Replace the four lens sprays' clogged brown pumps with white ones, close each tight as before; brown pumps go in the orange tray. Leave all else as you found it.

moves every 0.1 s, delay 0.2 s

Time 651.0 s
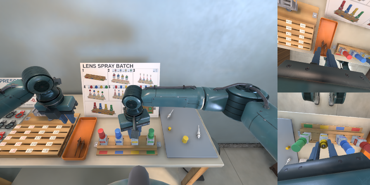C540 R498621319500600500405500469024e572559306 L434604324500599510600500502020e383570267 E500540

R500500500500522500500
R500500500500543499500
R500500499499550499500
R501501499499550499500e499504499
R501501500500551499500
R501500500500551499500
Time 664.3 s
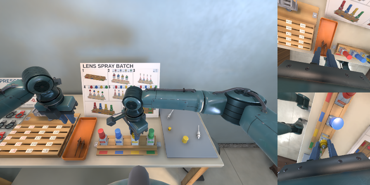C540 R498623319499600500463500593024e573563305 L434604324500599510600500502020e383570267 E500540

R501500500500544499500e499504499
R501500500499544498500
R501501500499545498500
R500501499500545499500
R500500499500544499500
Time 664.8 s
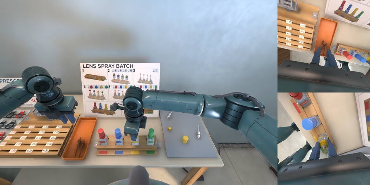C540 R498622320500600500537500593024e572567304 L434604324500599510600500502020e383570267 E500540

R500500499499544499500
R500501499499544499500
R500501499500544499500
R500500500500542500500e499507497
R500500500499531500500
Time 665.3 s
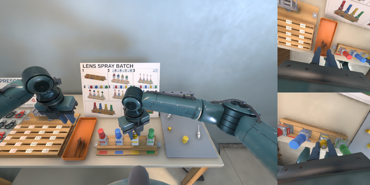C540 R498623319500600500594500533024e572573301 L434604324500599510600500502020e383570267 E500540

R500500500499518500500
R500500499500513500500
R500500499500512500500
R500500500500512500500
R500501500499512499500
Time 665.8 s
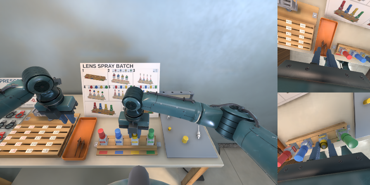C540 R498623319500600500599500485024e572575300 L434604324500599510600500502020e383570267 E500540

R500500500499513499500
R500500499500513500500
R500500499500512500500
R501500499500512500500
R501500500499512500500
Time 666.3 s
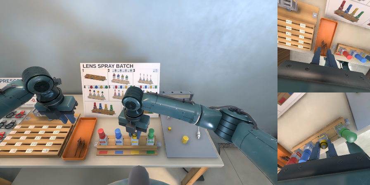C540 R498623319500600500593500464024e571577300 L434604324500599510600500502020e383570267 E500540

R501500500499512499500
R500500500501497500500
R500500500501492500500
hold
hold
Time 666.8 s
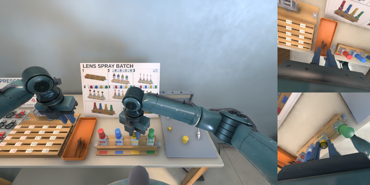C540 R498623319499600501590501456024e571577299 L434604324500599510600500502020e383570267 E500540

hold
R500500500500508500500
R500500500500514500500
R500500500500510500500
hold
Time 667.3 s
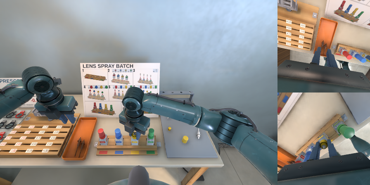C540 R498623319499600500585501447024e571578299 L434604324500599510600500502020e383570267 E500540

hold
R500500500500501500511
hold
hold
hold
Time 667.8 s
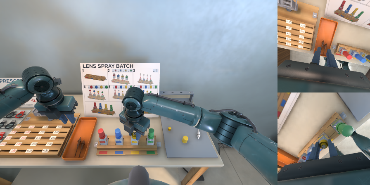C540 R498623319499600500583501444035e571578299 L434604324500599510600500502020e383570267 E500540

R500499500
R500493500
R500485500
R500472500500498500500e501480510
R500462500500495500500e504463516
R506461503500493500500e508461514
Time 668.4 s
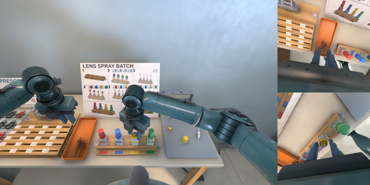C540 R498616319499600500584501445035e571574301 L434604324500599510600500502020e383570267 E500540

R513467506500492500492e513466509
R527480511500490500500e525479501
R540491517500489500500e532489495
R549498521499488500500e540495489
R554501524499487500500e540495486
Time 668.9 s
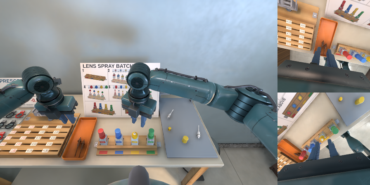C540 R509601324499600501592501460027e582559304 L434604324500599510600500502020e383570267 E500540

R555507524500485500500e538496484
R551514522500484500500
R541528517500485500500
R529539513500487500500
R517545507500488499500
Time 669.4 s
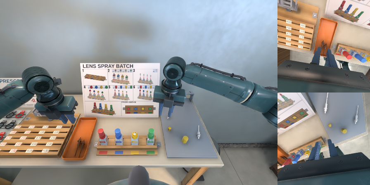C540 R535606336499600500599501484027e601559295 L434604324500599510600500502020e383570267 E500540

R507543503501490499500
R501532501501494500500
R500519500
R500509500
hold
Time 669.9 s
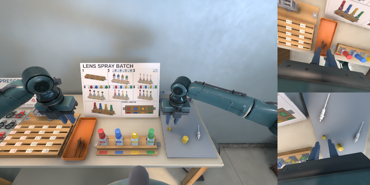C540 R541627339500600500600500502027e602567292 L434604324500599510600500502020e383570267 E500540

hold
hold
hold
R500505500
R500510500
R500517500e497504500
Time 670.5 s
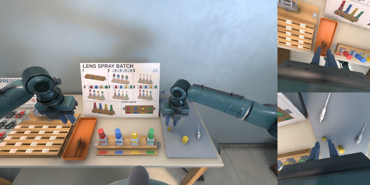C540 R541629339500600500600500501027e602568292 L434604324500599510600500502020e383570267 E500540

R500522500e496506500
R500519500
R500513500
R500506501
R500502500
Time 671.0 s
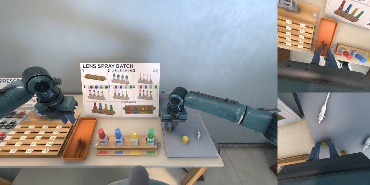C540 R541638339500600500600500501027e600571291 L434604324500599510600500502020e383570267 E500540

hold
R500500500500500500480
hold
hold
hold
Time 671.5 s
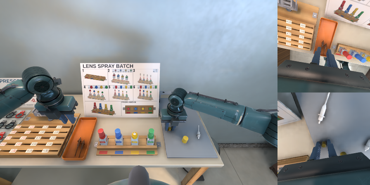C540 R541639339500600500600500502013e600571291 L434604324500599510600500502020e383570267 E500540

hold
hold
R500494500
R500485500
R500472500
R500461500
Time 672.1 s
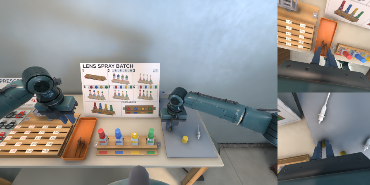C540 R541636339500600500600500502013e600570291 L434604324500599510600500502020e383570267 E500540

R498451499
R493445497e501476508
R483451492
R472462488
R460477483
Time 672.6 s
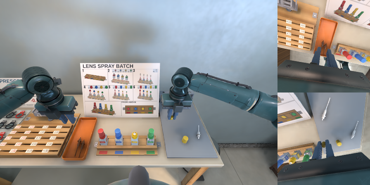C540 R538610337500600501600500501013e601559295 L434604324500599510600500502020e383570267 E500540

R451488479
R446495476499499500500
R446499476
R452503479500500500500e462501512
R460506483
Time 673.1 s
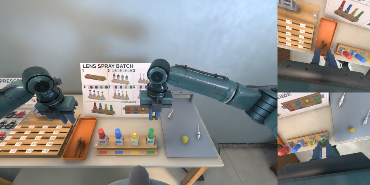C540 R511603325500600500600500502013e583559303 L434604324500599510600500502020e383570267 E500540

R472514488
R484523493
R494522497
R498516499
R500508500500500500500
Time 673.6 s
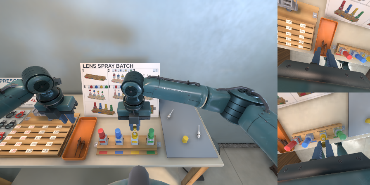C540 R498612319500600500600500502013e572563305 L434604324500599510600500502020e383570267 E500540

hold
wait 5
R501503501
R501505502
R500506501
R499506500
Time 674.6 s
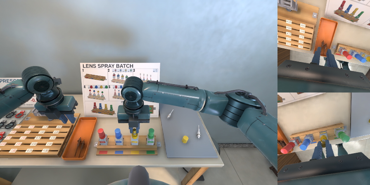C540 R498614320500600500600500502013e572565304 L434604324500599510600500502020e383570267 E500540

R500504500
hold
hold
hold
R500502500
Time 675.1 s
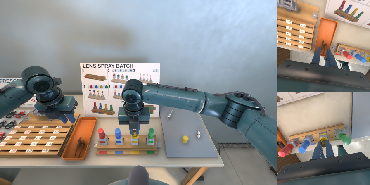C540 R498616320500600500600500502013e572565304 L434604324500599510600500502020e383570267 E500540

R500504500
R500505500
R500506500
hold
hold
R501503499 L504501499503498500500
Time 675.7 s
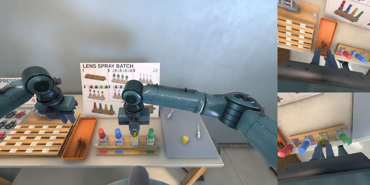C540 R498617320500600500600500502013e572566304 L434604324500599510600500502020e383570268 E500540

R501500499500500500512 L509502498508496500500
L516504495514493502500
L523506492520489503500
L530507489527488504500
R499499500 L533506488530489505500
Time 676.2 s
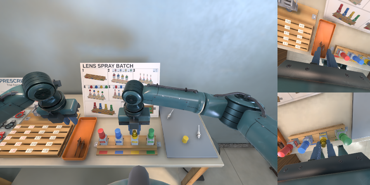C540 R498616320500600500600500502025e573566304 L439605322496596526599501510020e383573265 E500540

R499494500 L533505488529493505500e523528507
R500489500 L532504489528496506500e527529508
R501482500 L530503490528499506500
R503472501 L530503490529503506500
R509470501500500500511 L529504492530507506500
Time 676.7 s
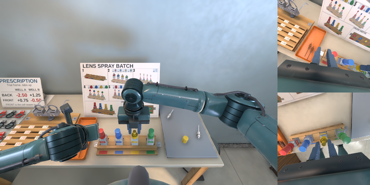C540 R498613320500600500600500502025e573564305 L457609316481569570597501525020e396589267 E500540

R521477501 L527505493531511506500e508518483
R535487502 L526509494529513505528e503514482
R549494503 L527517493525513503500
R559499504 L527525495518510501500
R562500504e553494476 L522532499508505501500
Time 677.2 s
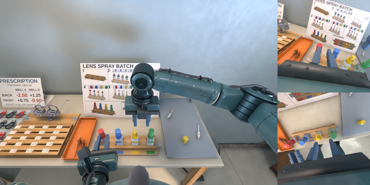C540 R513601321500600501600500502036e587559302 L474614311494515599600500506034e402598262 E500540

R561502503 L516532501
R561506503 L509523502
R556514503 L504514502
R546526503
R532538502 L500501500
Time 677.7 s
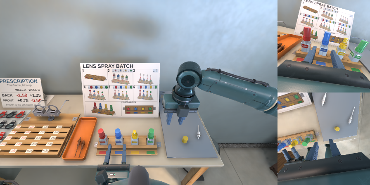C540 R547605323499600500600501502036e613558286 L482628311498508600600500502048e410604260 E500540

R518544501
R508541501
R502529500
R500516500
R500507500
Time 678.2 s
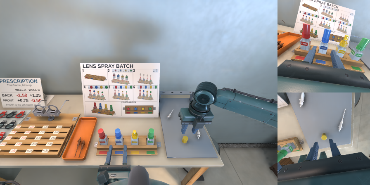C540 R556625324500600500600500502036e618564278 L482628310498508600600500502048e410604260 E500540

hold
hold
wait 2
R500504500e500498501 L500501506
R500510500 L500502512
R500517500 L500502519
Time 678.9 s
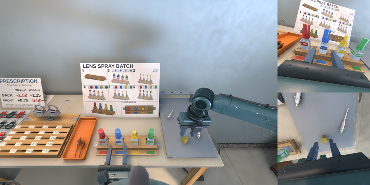C540 R556628324500600500600500502036e617565278 L482628312498508600600501502048e410604261 E500540

R500522499 L500503523
R500519499 L499502521
R500513500 L499501515
R500506500 L500500507e500497506
R500502500 L500500502
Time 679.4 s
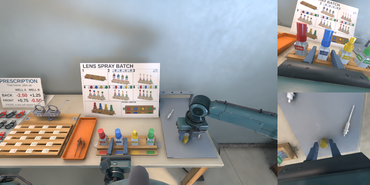C540 R556636323500600500600500502036e616568278 L482630321498508600600500502048e410602264 E500540

hold
R500500500500500500477 L500500500500500500475
hold
hold
hold
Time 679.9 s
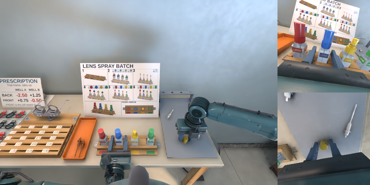C540 R556637323500600500600500502030e616568278 L482629322498508600600500502041e411602265 E500540

hold
hold
hold
L500500500500500500490
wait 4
R500494500
R500485500
R500471500
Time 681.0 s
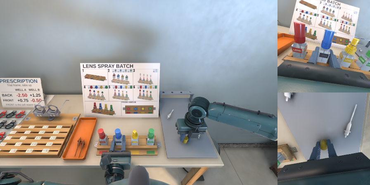C540 R556635323500600500600500502022e616568278 L482629322498508600600500502031e411602265 E500540

R499459499
R495449500
R489446500e497480512
R476454499e487485520
R463466498e476491527
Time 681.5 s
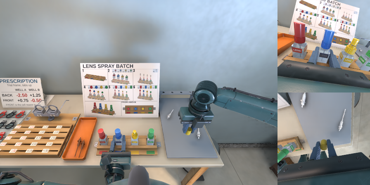C540 R554613323500600500600500502022e617560281 L482629322498508600600500502031e411602265 E500540

R451482497
R442492497
R438498497
R439500497500500500500
R439501497
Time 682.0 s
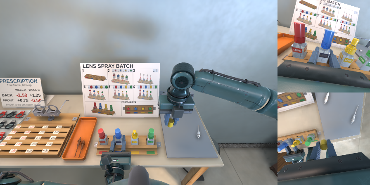C540 R527603322500600500600500502022e598559297 L482629322498508600600500502031e411602265 E500540

R444501497
R455506497e460501511
R467512498e471501506
R483514500e485505501
R494514500
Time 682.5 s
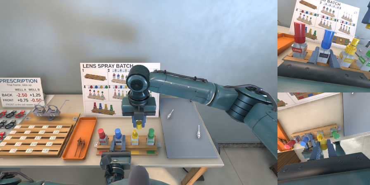C540 R499605320501600500600499502022e573560305 L482629322498508600600500502031e411602265 E500540

R499509500
hold
hold
R501500500
hold
hold
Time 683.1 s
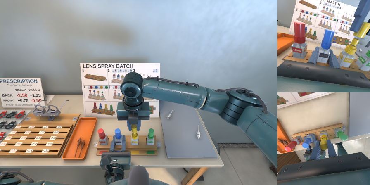C540 R498610320500600500600500502022e572563305 L482630322498508600600500502031e411602265 E500540

hold
R500502500
R500504500
R500507500
R500509500
R501510500
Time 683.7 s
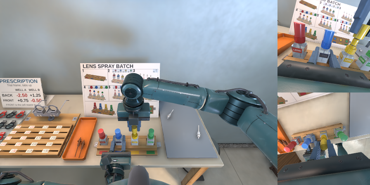C540 R498611320500600500600500502022e572564305 L482630322498508600600500502031e411602265 E500540

R500510500
R500509500
R500507500
R500504500
hold
